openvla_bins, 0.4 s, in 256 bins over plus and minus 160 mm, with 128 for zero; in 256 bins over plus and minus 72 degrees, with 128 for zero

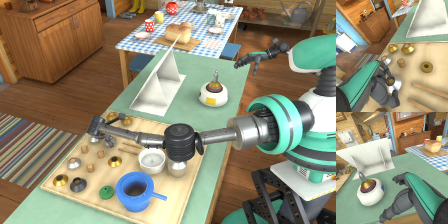R 414 -229 1426, -57 82 2, -68 -48 55, 96, tips 15 -12 123, 21 106 124, 4 106 125, -13 107 122, -28 104 102. L -255 126 1171, 19 71 67, 42 56 -71, 28, tips 15 -15 111, 17 -73 107, 6 -44 66, -10 -41 59, -21 -40 54. Base. Camera 858, 0 -78 -63

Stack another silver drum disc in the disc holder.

128 128 128 128 128 128 255 128 128 128 128 128 128 128 128 128 128 128 128 128 128 128 128 112 115 128 128 128 52 128 126 125 128 132 128 128 128 130 128 128 130 128 128 130 128 128 128
